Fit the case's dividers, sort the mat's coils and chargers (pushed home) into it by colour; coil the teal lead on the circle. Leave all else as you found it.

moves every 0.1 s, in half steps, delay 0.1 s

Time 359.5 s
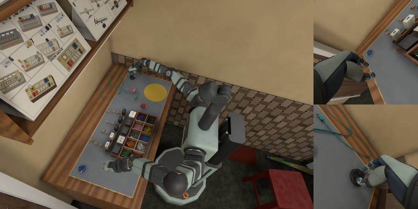C554 R476796540500600499402500520016t513520604i513559605m505537563r492534556e552732488 L465767328501600500598499479013t513479605i513442605m505464562r492466555e538677291

R503504497
R503506497
R503506497
R503506497
R503498497
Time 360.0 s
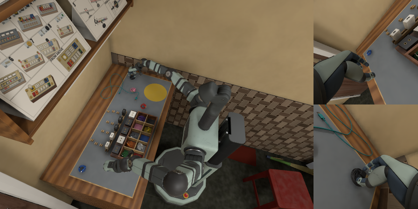C554 R476798540500600499402500520016t513519604i513559605m505537563r492534556e552733488 L465767328501600500598499479013t513479605i513442605m505464562r492466555e538677291

hold
hold
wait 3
Rt500503500i500497500
Rt500505500i500495500
Ri500495500
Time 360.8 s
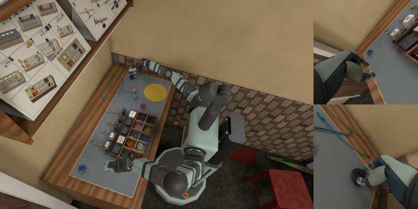C554 R476798540500600499402500520015t513520604i513559605m505537563r492534556e552733488 L465767328501600500598499479013t513479605i513442605m505464562r492466555e538677291

R501498497t500505500i500494500
Rt500504500i500500499
R503498497500498500500t500504500i500501500
Rt500504500
Rt500505500
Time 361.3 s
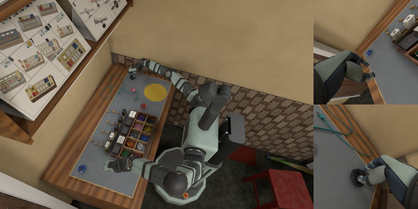C554 R476798540500600499402500520007t513526605i513556605m505537563r492534556e551733488 L465767328501600500598499479013t513479605i513442605m505464562r492466555e538677291

Rt500505500
Rt500505500
Rt500503499i500494499m500500499
Rt500507497i501490497m500500497r500500498
Rt501510496i502486496
